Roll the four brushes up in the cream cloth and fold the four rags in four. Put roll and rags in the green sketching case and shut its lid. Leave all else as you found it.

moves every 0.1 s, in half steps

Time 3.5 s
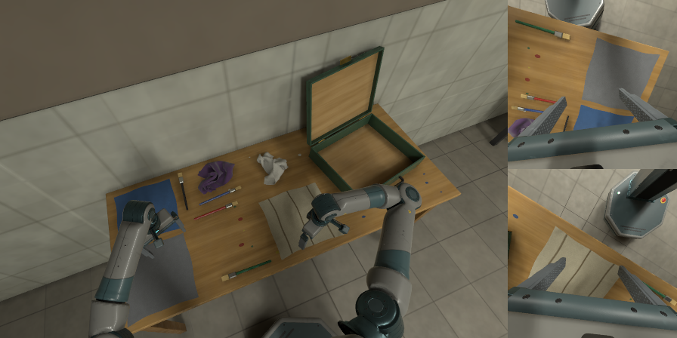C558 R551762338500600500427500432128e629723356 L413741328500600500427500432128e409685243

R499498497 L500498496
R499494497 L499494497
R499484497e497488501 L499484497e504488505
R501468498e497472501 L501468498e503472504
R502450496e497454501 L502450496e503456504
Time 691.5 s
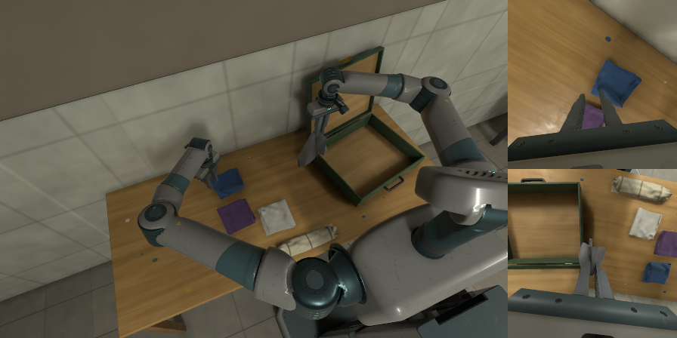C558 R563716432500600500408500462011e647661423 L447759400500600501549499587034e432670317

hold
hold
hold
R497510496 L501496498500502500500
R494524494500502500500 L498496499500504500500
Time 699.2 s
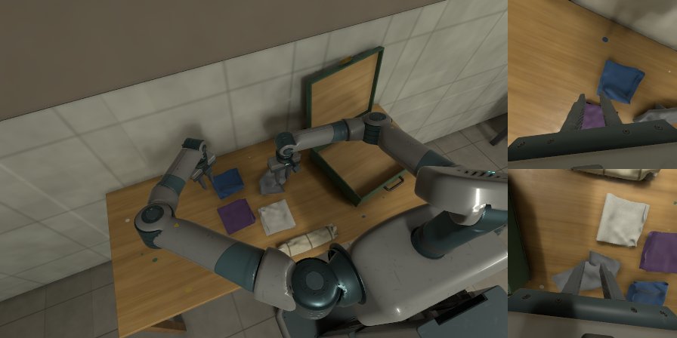C558 R525764405500600500406500465036e610690413 L442757398501600500563500577034e431669316

R510498510500480500500e504490505 L519500499500490500500
R514498517500468500500e508486507 L529502498500482500500
R517500523500460500500e510486508 L538502498499476502500
R519500524500456500500 L540502497499472502500
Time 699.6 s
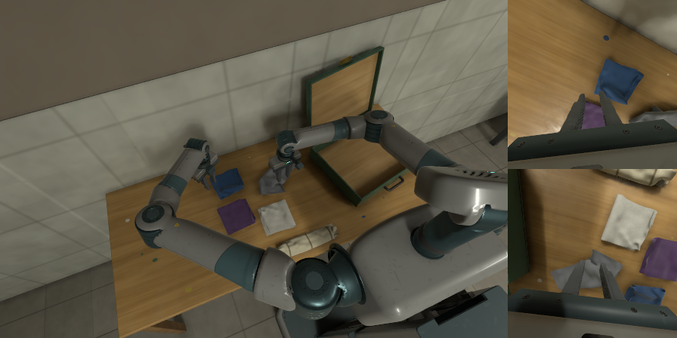C558 R526764407500600500413500452036e611688414 L445758398500600500556500583034e431669316

R519500524500454500500 L543504496500470500500
R518498526500454500500 L543504496500470500500
R518498526500454500500 L543504496500470500500
R518498526500454500500 L542502498500470500500
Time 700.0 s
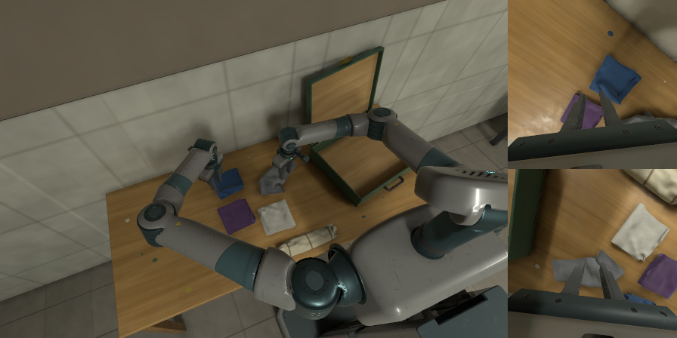C558 R529764411500600500428500430036e614686416 L452759398500600500542500591034e432670317

R520500527500454500500 L542502498500470500503
R521500525500454500500 L542502498500470500500
R521500525500452500503 L542504498500472500500
R519500524500452500500 L542504498500472500500
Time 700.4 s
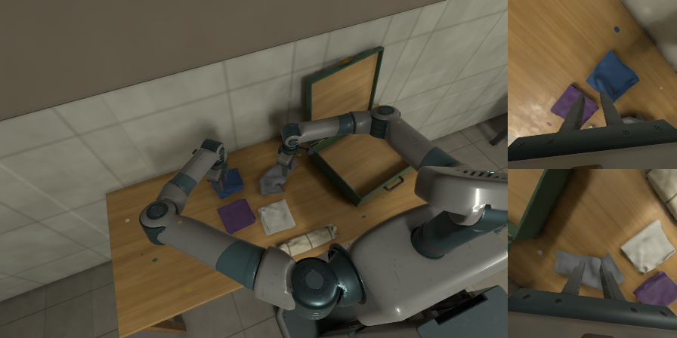C558 R532764416500600500449500414036e616685417 L459760398500600500525500597037e433671319

R518498526500454500500e509488505 L542504498500470500500
R518498526500454500500e513486505 L543504496500470500500
R518498526500454500500 L543504496500470500500
R520500527500454500500 L541504495500470500500
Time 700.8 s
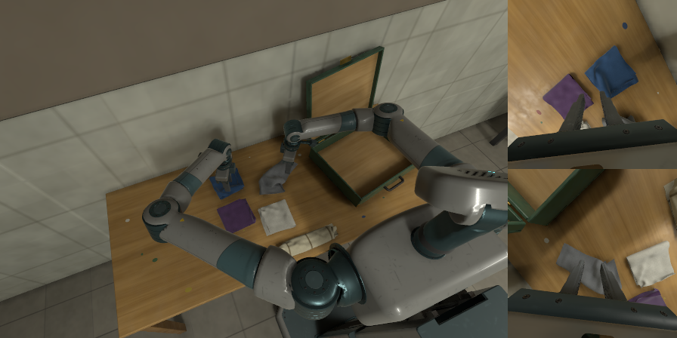C558 R534764420500600500474500403039e619683418 L465761397500600500509500600037e434672321

R520500527500454500500 L543504496500470500500e509502516
R520500527502454501500 L542504498500470500500
R519498524502452501500 L542502498500472500500
R519498524500452500500 L542502498500472500500
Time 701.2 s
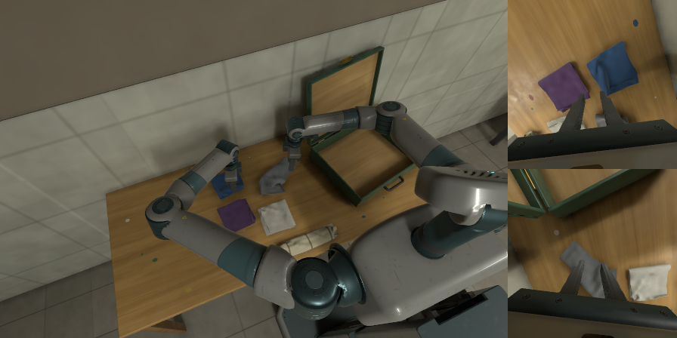C558 R537765425500600500501500400039e621682418 L472762397500600500491500600037e435672323

R518498526500454500500 L540504497500470500503
R518500526500454500500 L542504498500470500500
R518500526500454500503 L543504496500470500500
R519500524500454500500 L545504497500470500500
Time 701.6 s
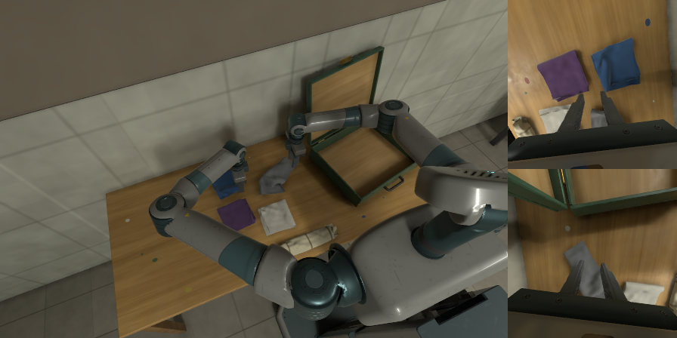C558 R540765429500600500528500404042e623681419 L478763397500600500475500597040e437674326

R518500521500454500500e508492502 L547504498500470500500
R515502518500454500500e504492502 L550504500500470500500
R510504515500452500500 L555506500500470500500
R509506512500452500500 L558506502500468500500
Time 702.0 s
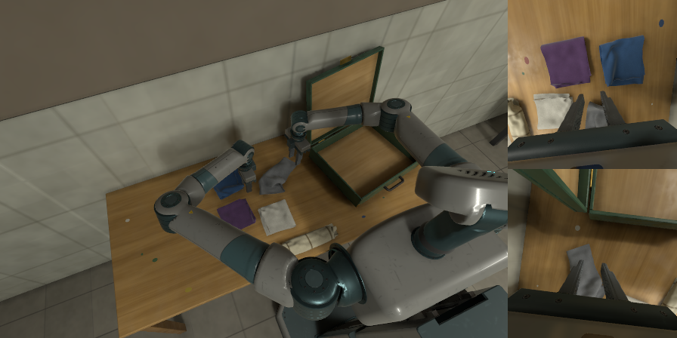C558 R542766433500600500552500415042e624680419 L486764397500600500458500591040e439676329

R508506511500452500500 L558508502500468500500
R508508511502454501500 L558506502500468500500
R508508511502454501500 L559506500500468500500
R510508510500454500500 L559506500500468500500
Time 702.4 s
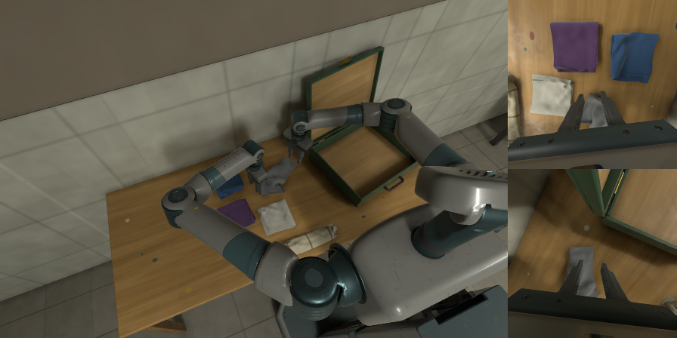C558 R543767435500600500573500432042e625680419 L495765398500600500442500581040e443679334

R510506510500454500500 L559508500500468500500e529512534
R509506509500454500500 L558508502500468500500
R508506511500454500500 L558508502500468500500
R508508511500454500500 L558506502500468500500
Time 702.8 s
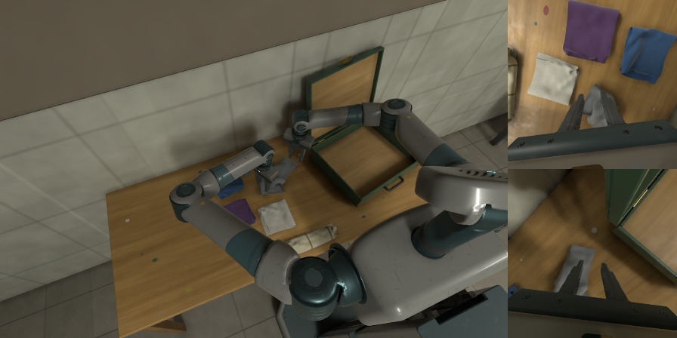C558 R544769437500600500589500454042e625681419 L505767399500600500428500569040e447681339

R508508511500454500500e494500499 L559506500500468500500
R509508509500452500500e496498500 L558506502500468500500
R508506511500452500500 L558508502500468500500
R508508511502454501500 L558510502500468500500
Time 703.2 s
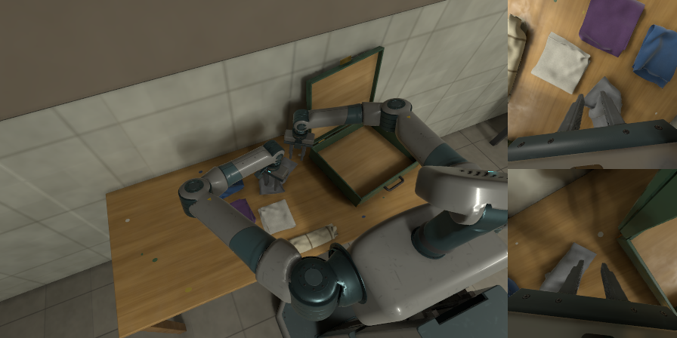C558 R545770439501600500598499480042e625680420 L514768399500600500416500555040e452684344

R508514511502458501500 L557516504500468500500
R507532508500464500500 L559536509500472500500
R505550507500472500500 L556556515500478500500
R502564505500482500500 L544572515500486500500
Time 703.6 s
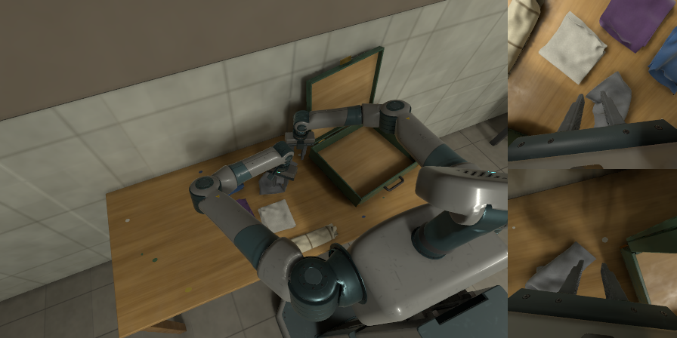C558 R546775441500600500600500502042e625683419 L523774401500600500408500540040e459689348

R501570503 L529574509502492501500
R500562500 L514564503e525536505
R501550498 L507550499e516526500
R501534498 L501534498e510518499
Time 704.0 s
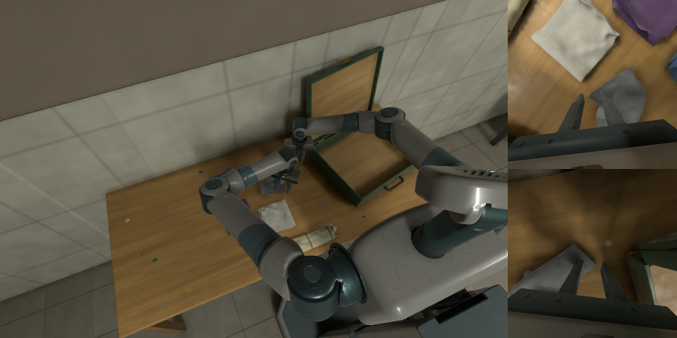C558 R546786442500600500600500506042e622689417 L527785402499600500407500537040e464696350

R501522498 L501522498501500498500e505512498
R502512496 L501512498
hold
hold
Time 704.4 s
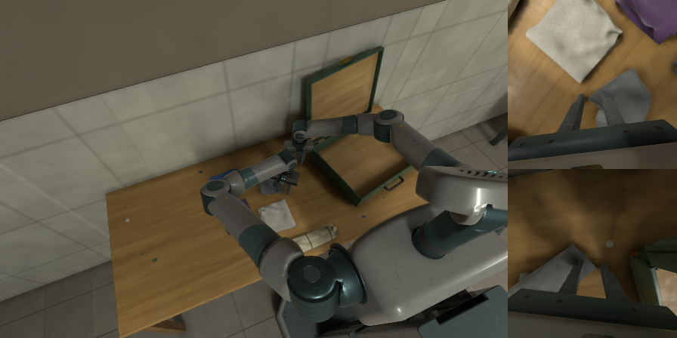C558 R546788442500600500600500506042e622691416 L527788402500600500407500537040e465697350

hold
hold
R496502498500498500495 L497500501500500500495
R492502498 L492500502
R489502496500500500495 L489500503500500500495
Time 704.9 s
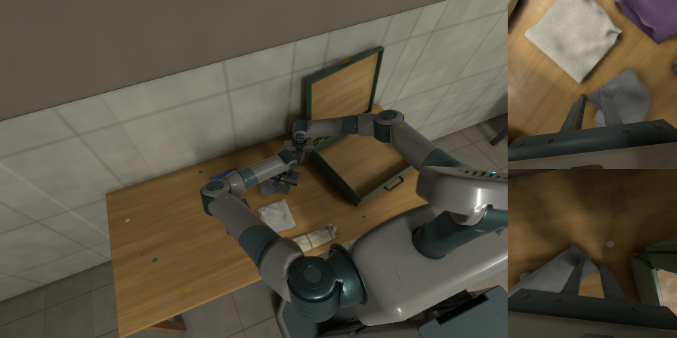C558 R545788442499600500600501506037e622691416 L527788403500600500407500537035e464697349

R487502495499500497495 L489500503
R486502497 L489500503500500500495
R486502497501500498495 L489500503
R488502498500500500500 L489500503500500500495
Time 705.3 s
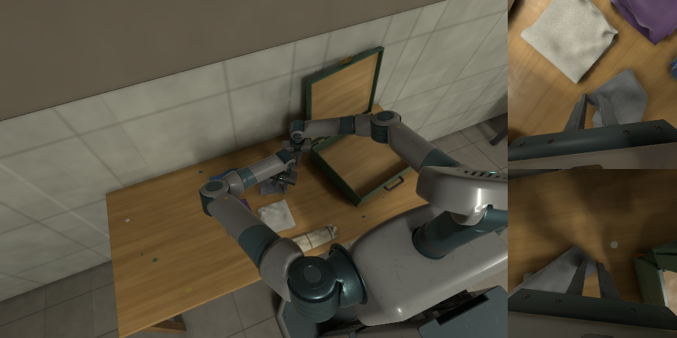C558 R543788441500600500600500506026e619691416 L525788403500600500407500537026e464697349

R490502497500500500495 L489500503
R493502496 L492500502500500500495
R493502496500500500495 L492500502
L495500502500500500495
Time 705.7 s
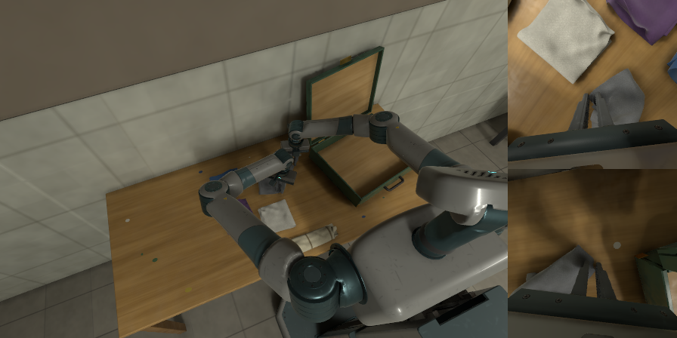C558 R542788441500600500600500506016e618691415 L523788404500600500407500537016e463696349

R497502496500500500495 L496500500
L498500499500500500497
R502502496501500498497
L499500497500500500497
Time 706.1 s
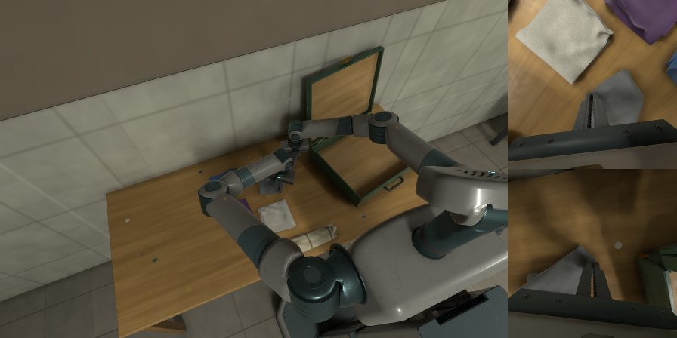C558 R541788441500600500600500506006e617691415 L523788404500600500407500537006e463696349

R502502496500500500497
hold
L501500498
hold
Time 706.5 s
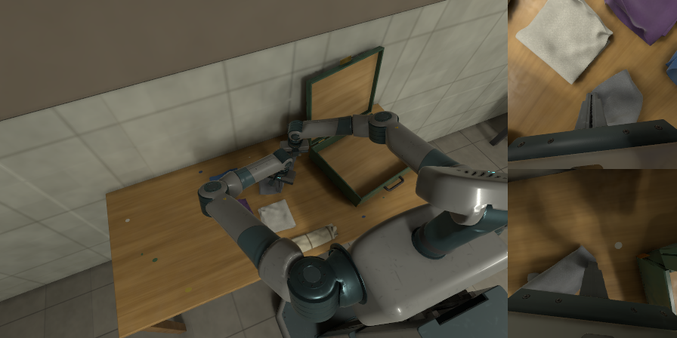C558 R541788441499600500600501506000e617691415 L523788404500600500407500537002e463696348

hold
R502492496500502500500 L499490497
R501480494500506500500e503484504 L498476499504500497500
R500460491501508503500 L496458500505502496500
R499442490502512505500 L496442500508504493500
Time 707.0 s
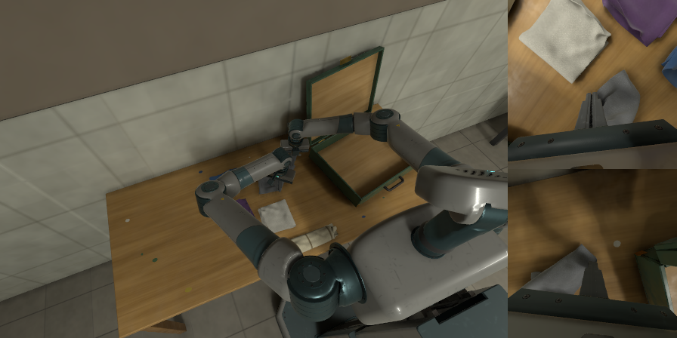C558 R541785441499600501600501503000e618689416 L522784404502600502407501538002e461695348

R499430486503516506500 L492432498508508493500
R501424487502520508500 L489426499509510491500
R503420486502528508500 L483422502511514492500
R508418486501534510500 L475418504511516492500
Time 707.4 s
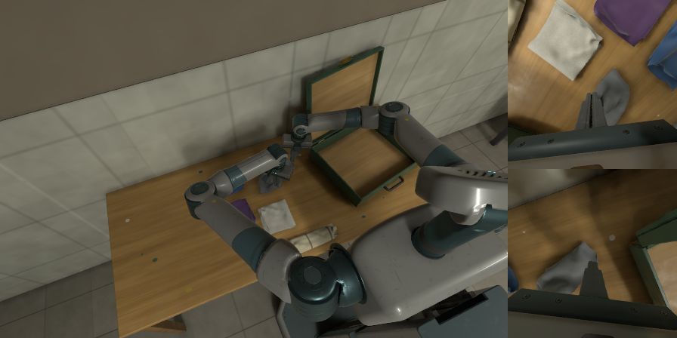C558 R541773439494600503599506490000e624683419 L520772404506599508410502543002e455689344

R509416484501540510500 L470416504513518493500e456450471
R510416485501542510500 L469416503512520495500
R510416485500542509500e531458510 L469416503512520495500
R512418486500542509500 L469418503512520495500
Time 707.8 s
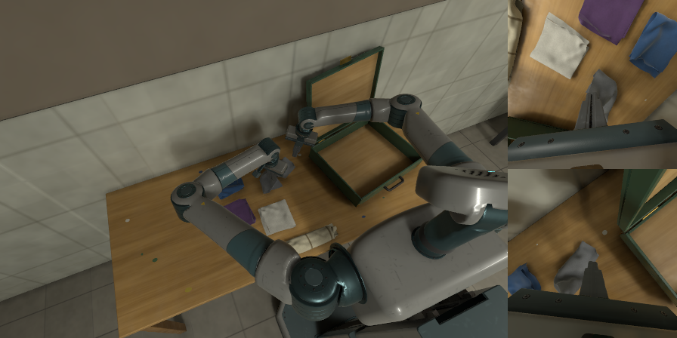C558 R542759437490599506594512467000e632677421 L515759405511598514415502553002e447681339

R512422486497542510500 L472422505512520495500
R514428487497542510500 L475428504511518497500
R513434489496542511500 L477434505510518499500
R513436489494542511500 L480436507510518499500
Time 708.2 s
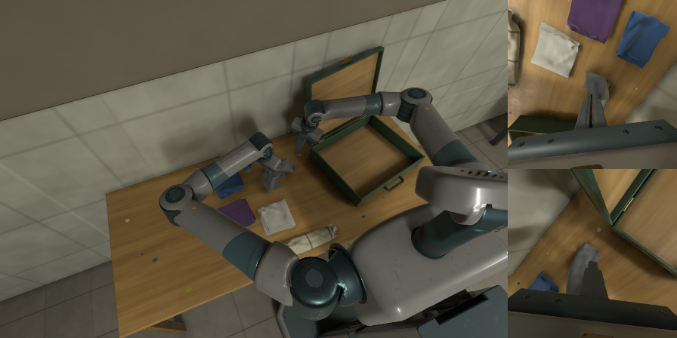C558 R544747435485599508582517446000e638671422 L510747406514597519421499562002e442675333

R513438489494542511500 L480436507510518499500
R513436489494542511500 L478436506510518499500
R513436489494542511500 L478436506510518499500
R513436489494544511500e527474501 L478436506510518499500
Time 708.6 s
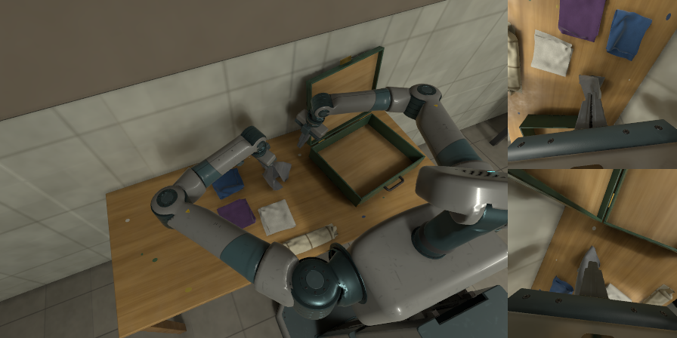C558 R546737433481598509565519427000e643668422 L506737408517596523428496570002e438670330

R513438489494542511500e522474501 L481436506510518499500
R513438489493542512500e525472500 L480436507510518499500e484466480
R513436489493542512500e525478500 L481436506510518499500e487472482
R513436489491540513500e529480498 L482436508510516499500e486470481
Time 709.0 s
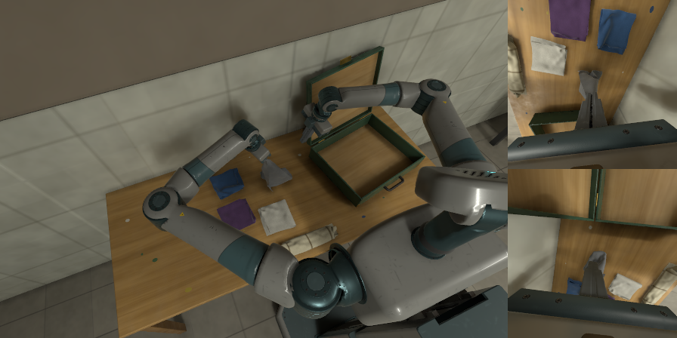C558 R548727432477597510544520413000e648663422 L503726409520594526436493576002e436665326

R515434490491540513500 L484436507512516500500
R515434490491540513500 L484434509513516498500
R515442490491536513500 L486440508510514499500
R512452491492530511500 L488450505508512498500
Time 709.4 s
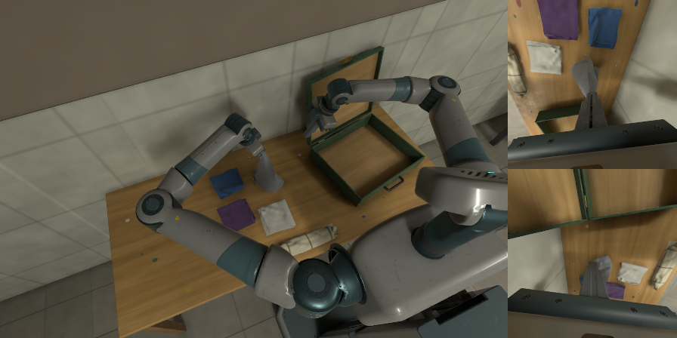C558 R550717431472595511522518404000e653659422 L500716411524592530443488581002e434661322

R508468493494520506500 L494466503
R505482496
R501492498499504502500
R501496498
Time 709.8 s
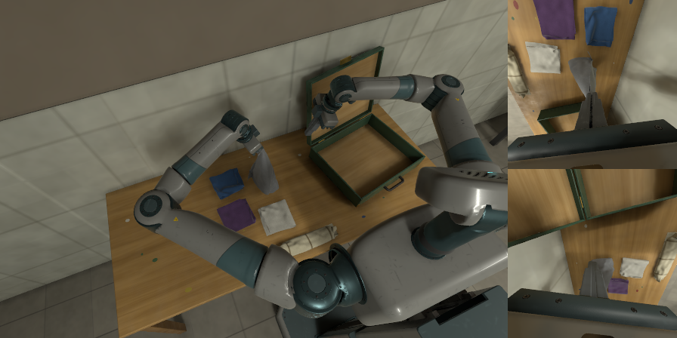C558 R550714430471595511516516403000e655658422 L499713411525592531444487582002e433660321

hold
hold
hold
hold
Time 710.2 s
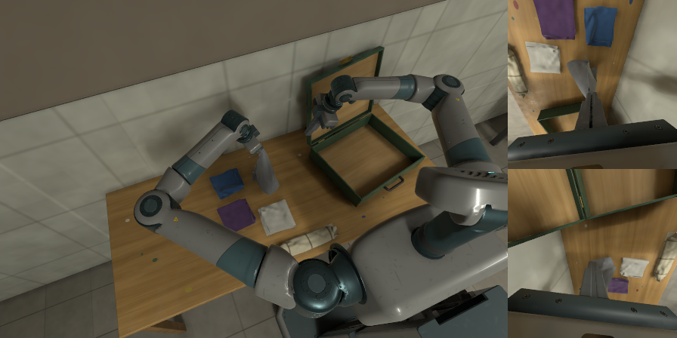C558 R551714430470595511515516403000e655658422 L499713411525592531444487582002e433660321

hold
hold
hold
hold
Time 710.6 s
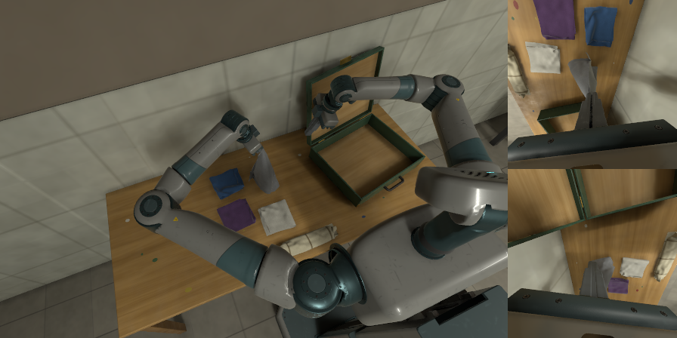C558 R551714430470595511516516403000e655658422 L499713411525592531444487582002e433660321

hold
hold
hold
hold
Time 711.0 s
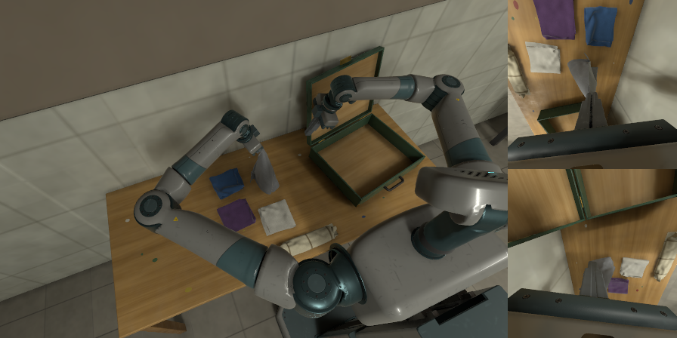C558 R551714430470595511516516403000e655658422 L499713411525592531444487582002e433660321

hold
hold
hold
hold
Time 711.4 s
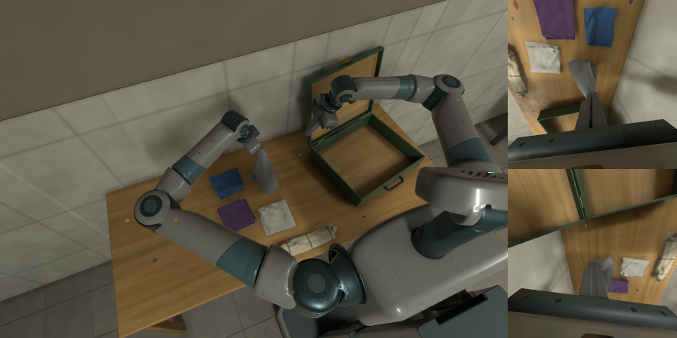C558 R551714430470595511516516403000e655658422 L499713411525592531444487582002e433660321

hold
hold
hold
hold
hold
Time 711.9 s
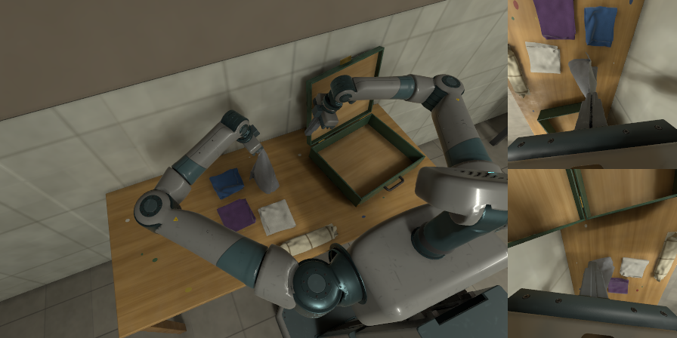C558 R550714430470595511516516403000e655658422 L499713411525592531444487582002e433660321

hold
hold
hold
hold
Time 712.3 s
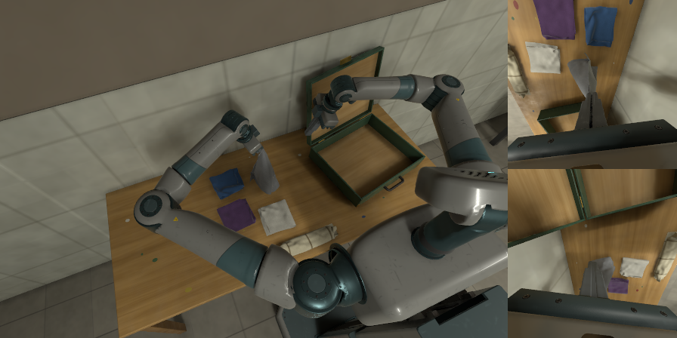C558 R550714430470595511516516403000e655658422 L499713411525592531444487582002e433660321

hold
hold
hold
hold
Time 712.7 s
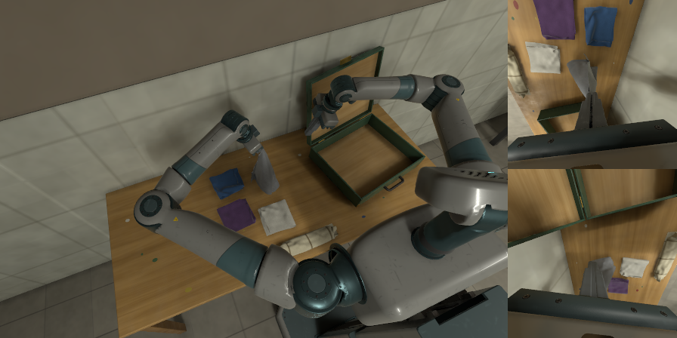C558 R551714430470595511516516403000e655658422 L499713411525592531444487582002e433660321

hold
hold
R516506495501496498509 L504486500503508506500
R533514493500492496520 L509472505506514510500
R555522491499488493500 L514452512507524517500
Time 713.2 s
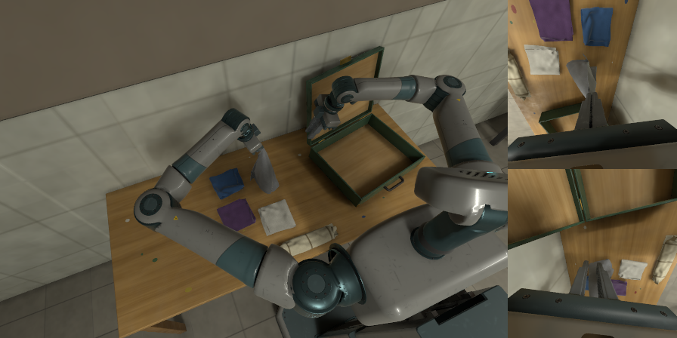C558 R553715430471595510518516403020e657659421 L500711412523592531449484584002e433659322

R569528490500486491512 L518440517509530521500
R578532490501484489500 L522432519510534524500
R581534490501482489509 L522432519511534526500
R576534489500482488500 L522436519511536526500
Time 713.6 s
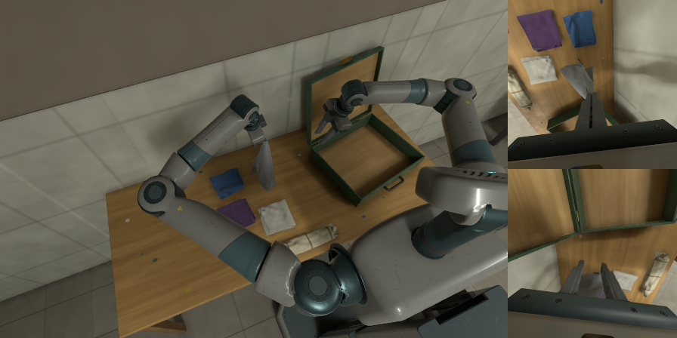C558 R566721429476597509528515405041e666661420 L503701415517593533468474591002e437653328

R569536490499482490500 L522444519510536524500
R551536494499482493500e531512490 L524462518508538523500
R535534499500482496500e520510493 L524478518506538519500
R523532504502482496500 L527490517504540518500
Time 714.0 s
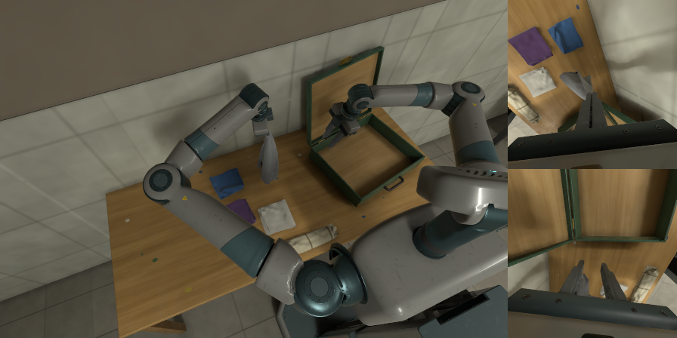C558 R574727428479598506538514409041e673663418 L506695418512594533492468594002e441647334

R519534503501484498500 L527496517504540518500
R516534504501484498500 L529498518504542518500
R516534504499482497500 L530498516504542518500e529490534
R518532505501482498500 L530498516505540516500e527492531
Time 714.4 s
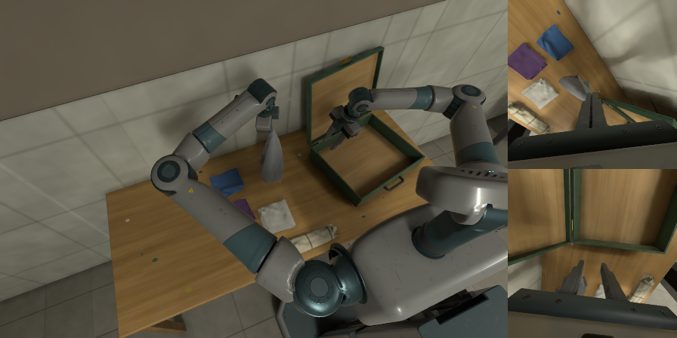C558 R577733429480598504548513413041e675665417 L511695422510594532518467592002e445646339

R519532503501482498500 L530498516505540516500e528492532
R519532503501484498500 L527498517505540516500e530494532
R517534502501482498500 L527498517504542518500e528492529
R516534504501482498500 L527498517504542518500
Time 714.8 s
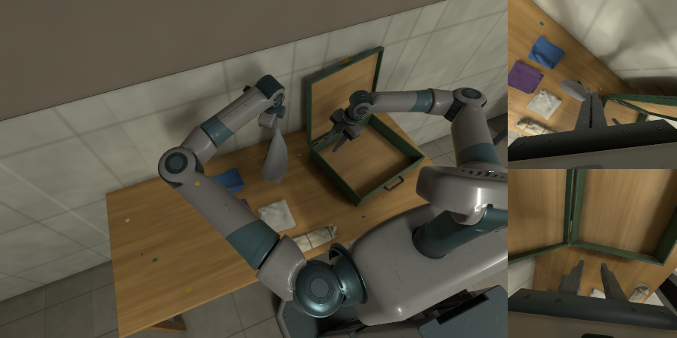C558 R580738430480598502556513418041e677668416 L516695425508594532542468585002e450644344

R516532504501482498500 L527498517504540518500
R514528503501486498500 L525498513503534515500
R512522502501488498500 L519498511503528511500
L513496505503518506500
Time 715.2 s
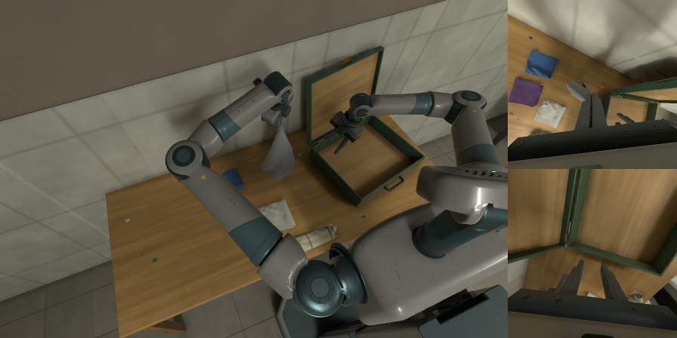C558 R582743431481598501563513423041e678670415 L520695428507595532560471574002e454643348

hold
hold
L499498497500502500500
hold
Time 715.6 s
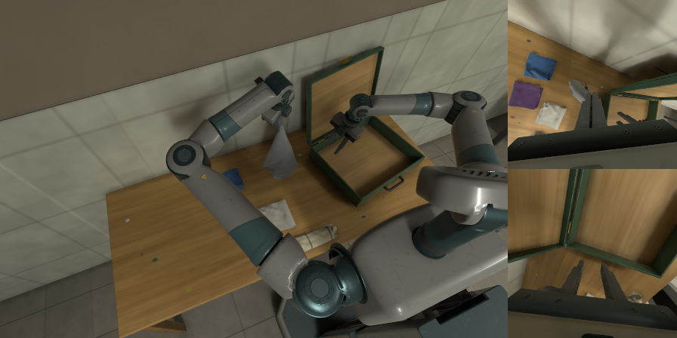C558 R582744431481598501564513424041e678671415 L520695428507594532563471572002e454642348

hold
hold
hold
hold
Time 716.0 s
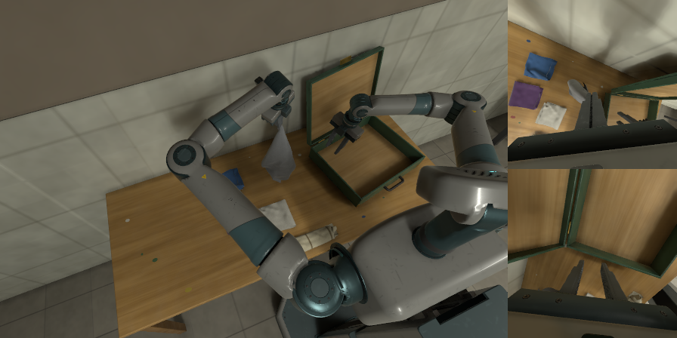C558 R582744431481598501564513424041e678671415 L520695428507595532563471572002e454643348

R497498496
L497498496
R497498496
hold
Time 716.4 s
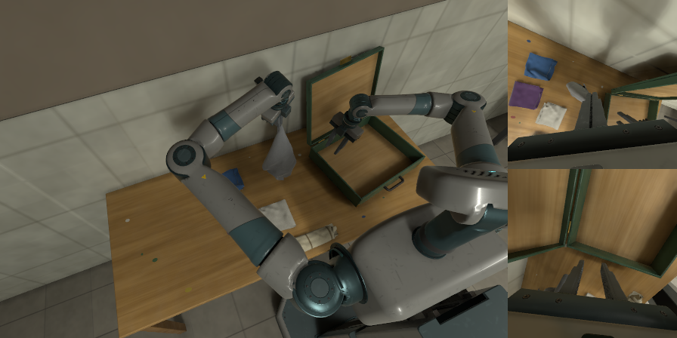C558 R582744431481598501564513424041e678671415 L520695428507595532563471572002e454643348

hold
R499498497
hold
hold
